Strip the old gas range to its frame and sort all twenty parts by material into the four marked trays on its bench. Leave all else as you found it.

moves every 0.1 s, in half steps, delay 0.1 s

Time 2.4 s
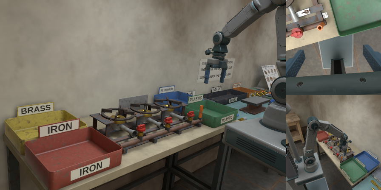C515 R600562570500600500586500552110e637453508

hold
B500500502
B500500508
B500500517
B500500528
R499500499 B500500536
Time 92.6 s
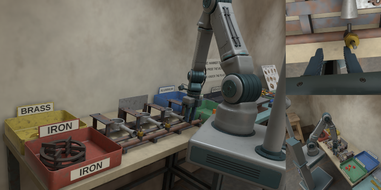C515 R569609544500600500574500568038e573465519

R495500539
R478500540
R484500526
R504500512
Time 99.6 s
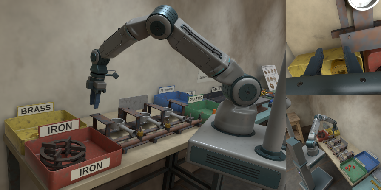C515 R452594523492600502554507416038e514493474

R620500499498512496500
R620502499499514494500
R620502499499514494500
R620502499498512496500
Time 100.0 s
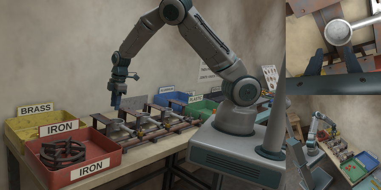C515 R476594523494600502546504411038e524480472

R622500500498512496500
R622500500498514496500
R621500497498514496500
R620502496498514496500
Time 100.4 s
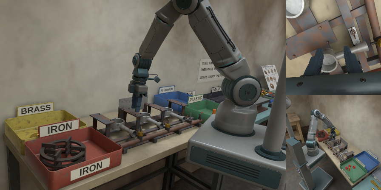C515 R501594523496600501538503407038e535470473

R620504499499514494500
R618510500499514494500
R613524499500514496500
R604540498499514497500
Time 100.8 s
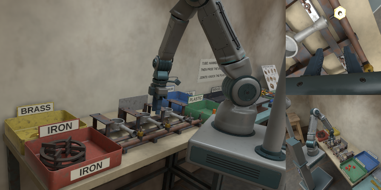C515 R525595523498600500529501404038e545463477

R574560498499512497500
R539572501499508497500
R515560502
R504536500
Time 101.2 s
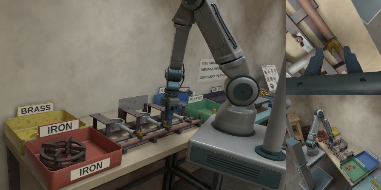C515 R538607522500600500522500402038e544465488

R501512498
hold
R500500500
hold
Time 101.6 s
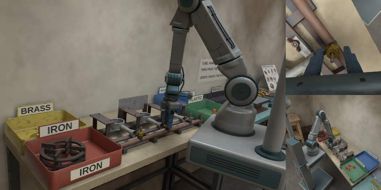C515 R538610522500600500522500402038e543468494

hold
R499500502
R500500504500500500462
R500502504
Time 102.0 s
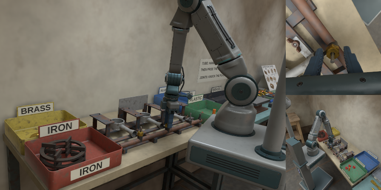C515 R538610523500600500522500402038e543468494

hold
hold
R499500502500494500500
R499500502500458500500
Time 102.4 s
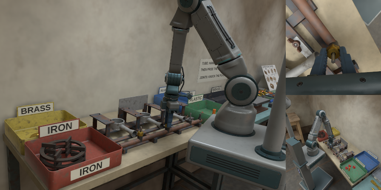C515 R538610523500600500522500402023e543468494

R499500502501420498500
R499500502499396497500
R499500502499392497500
R499500502500392500500
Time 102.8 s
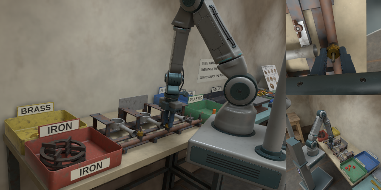C515 R538610523500600500569500428023e545467497

R499500502500392500500
R499502502500392500500
R498502503500392500500
R498502503501392498500
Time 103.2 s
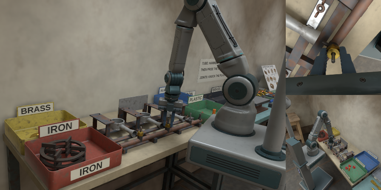C515 R538610523500600500600500494023e550466502

R498502503501394498500
R498502503501408498500
R498502503501428498515
R498502503501458498500
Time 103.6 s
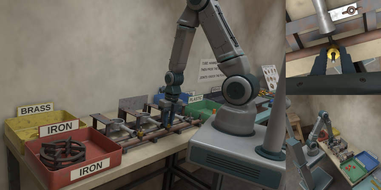C515 R538610523499600500582500558023e553466505

R499502502501482498500
hold
R500498496
R498498487
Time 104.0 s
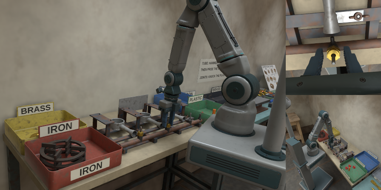C515 R538610523500600501573500568038e553466506

R493498481
R483498497
R471498517
R457498516
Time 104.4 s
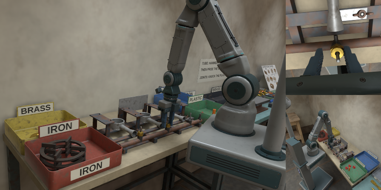C515 R537610522501600501574499568039e552466504

R451498500
R462500474
R482500461
R512500453
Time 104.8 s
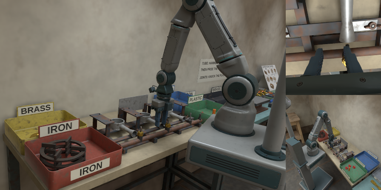C515 R529609521500600501573499568038e549467502

R538500450
R551500466497502498500
R550500495
R535500524
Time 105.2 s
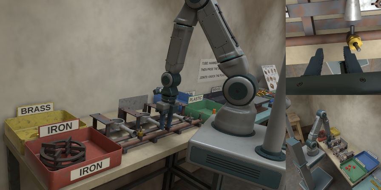C515 R535609513500600500573500568038e550465499

R517500537502500501500
R489498548
R459498555
R441498539
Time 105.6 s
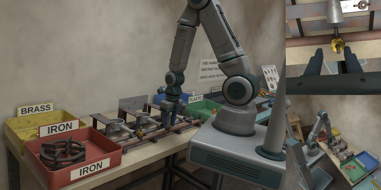C515 R538609520501600500574499567039e553465503

R444500503
R462500474
R482500461499500502500
R512498453
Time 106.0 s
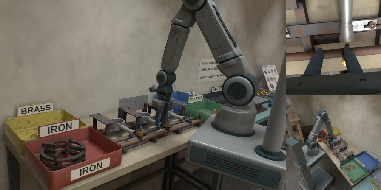C515 R529609521500600501574499568038e549467502

R537500448
R551500466498500499500
R547500496497500498500
R535498524498502499500
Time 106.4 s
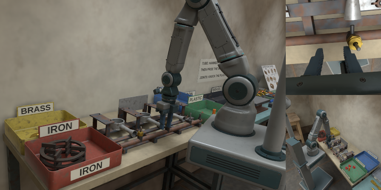C515 R535609513500600500573500568038e550465499

R518498539
R489498548502500501500
R460500553
R443500535
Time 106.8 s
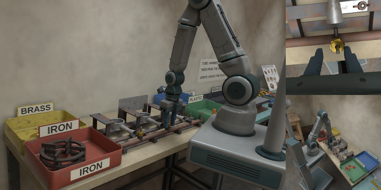C515 R538609521500600500574500567039e554465503

R444500503
R462500474
R482500461
R512500453
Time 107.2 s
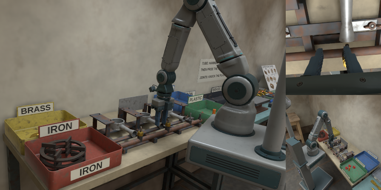C515 R528609521500600501573500568038e550466502

R538500450
R549500469498500499500
R544500497
R533500523
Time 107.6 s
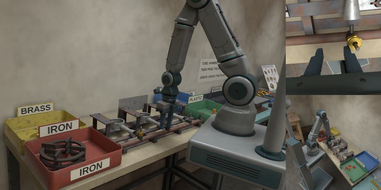C515 R535609513500600500573500568038e551465499

R518500535
R495500539502502501500
R477500542
R483500527502498501500
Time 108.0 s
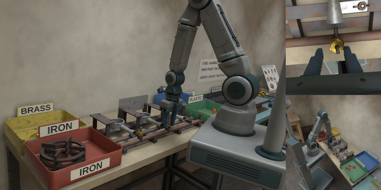C515 R538609520500600500574500567038e554465503

R503500511
R512500503
hold
hold
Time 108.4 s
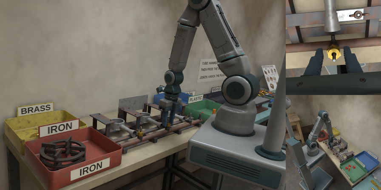C515 R538609523500600500573500568038e554465505

hold
R500500500500500500462
hold
hold
hold
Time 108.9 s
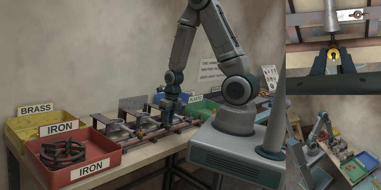C515 R538609523500600500573500568023e554465505

R498496499
R498488499
R498486499
hold
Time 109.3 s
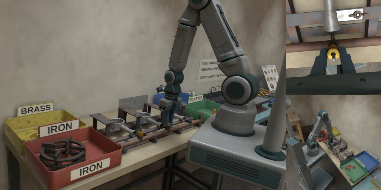C515 R538608523500600500573500568023e555464504

hold
hold
R498470499
R496442500500502500500
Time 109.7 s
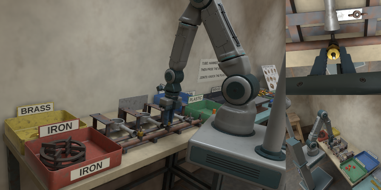C515 R538607523500600500573500568023e556464503

R482432498501510503500
R464448497500518504500
R430468499500526504500
R400480499500532507500
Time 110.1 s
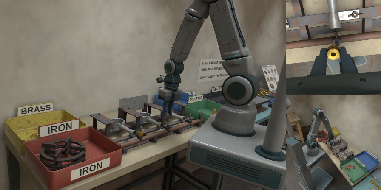C515 R535596522499600501577501563023e563458494

R382490498500534507500
R379494498500534507500
R379498498500534507500
R377498497499532509500
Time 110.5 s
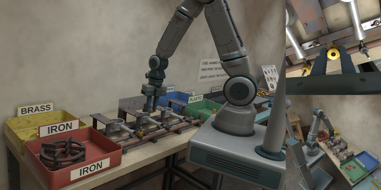C515 R513593522495600501590504544023e554461491

R377498497499530509500
R377498497499530509500e434536478
R377498497500530507500e433540475
R377498495500530507500
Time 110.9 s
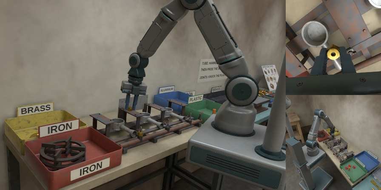C515 R488593521490600502597509523023e541467488

R377498497498530508500
R379498498496530510500
R379498498498530508500
R377498497499528509500
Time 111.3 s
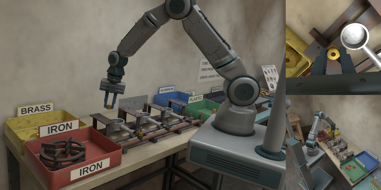C515 R463593521487599503599513502023e528477484

R377498497498530508500
R379498498496530510500
R380502497496530510500
R378508496496530510500
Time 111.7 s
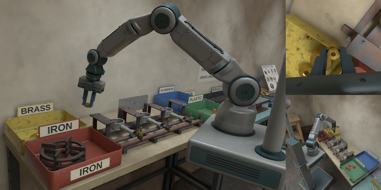C515 R438593520483598505596518480023e516490482

R382524498496532510500
R391544499495530511500
R411572499496526510500
R434594500495522509500
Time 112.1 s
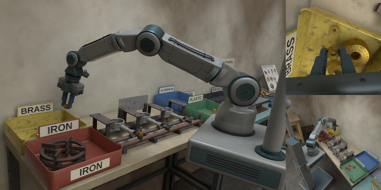C515 R415597519479597506589522459023e505512483

R460606501496516507500
R479600504497512505500
R493570503
R498538503501502503512
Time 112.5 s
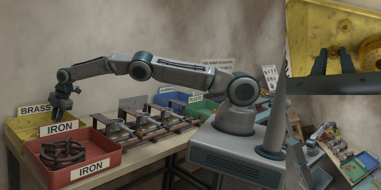C515 R405617519476597506582524448023e500537487

R499512502
R502504501500500500500
hold
R500500500
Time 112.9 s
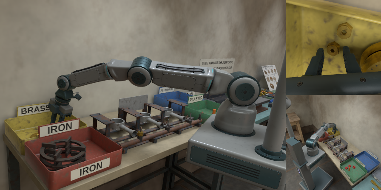C515 R405622519475597507581525447035e500541488

hold
hold
hold
R506476499
R513452498
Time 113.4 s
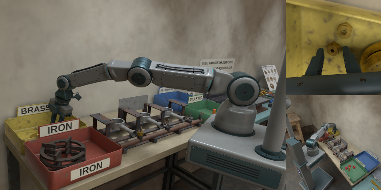C515 R405622519475597507581525447035e500541488

R517428496498504499500
R526422495498508496500
R547422489496514495500
R573428481494520494503
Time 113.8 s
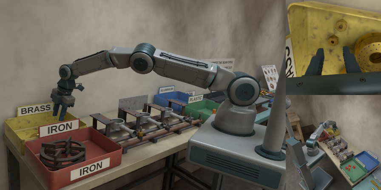C515 R409608518476597506580523444035e501527485

R595444476493524493500
R603462474493524493500
R609478471493522493500
R612484470494522494500
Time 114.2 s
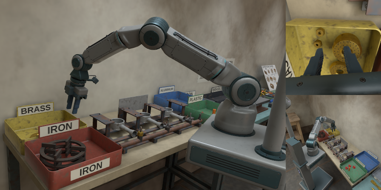C515 R428598513481598505571517431038e508502477

R612488470495522492500
R611488472495522492500
R609490471494522491500
R611490472494524491500
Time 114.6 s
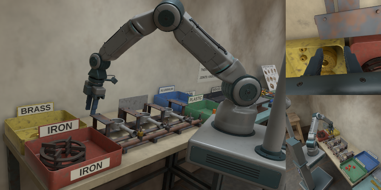C515 R450595507486599504560512421038e519486470

R611490472495522492500
R609488471495522492500
R610488469495522492500
R610492469495524492500
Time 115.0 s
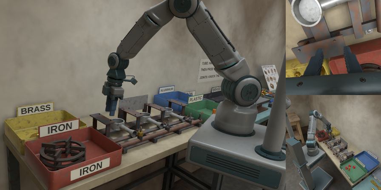C515 R472592501491600502547506412038e530474466

R610498469496524491500
R609508471496524491500
R598530474498524492500
R585552477498522492500
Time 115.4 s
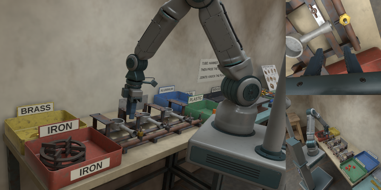C515 R495593495496600501532502405038e541466462

R556572485497516493500
R529580494499510494500
R510564499499506497500
R503536499
